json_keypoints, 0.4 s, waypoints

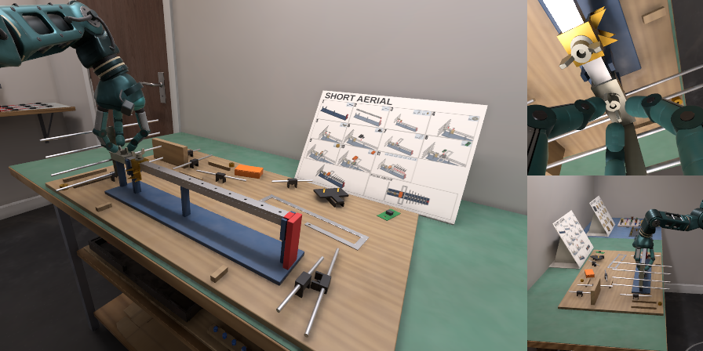R 517 239 136, 0 22 -98, -62 76 17, 21, tips 0 -19 152, 17 10 152, -15 8 152. Base. Camera 210 -362 315, 78 50 -38, 56 -83 5
{"arm": {"points": [516.4, 212.6, 253.5, 529.1, 223.4, 132.9, 503.9, 254.4, 139.9], "thumb": [0.0, -19.0, 152.0], "index": [17.2, 9.9, 152.5], "middle": [-14.5, 8.4, 151.5]}, "base": [0.0, 0.0, 0.000]}

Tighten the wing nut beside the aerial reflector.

{"arm": {"points": [516.4, 213.8, 253.5, 533.7, 219.1, 131.8, 499.5, 261.1, 141.1], "thumb": [0.0, -24.3, 152.1], "index": [20.7, 12.0, 152.1], "middle": [-25.7, 14.6, 152.7]}, "base": [0.1, 0.0, 0.000]}
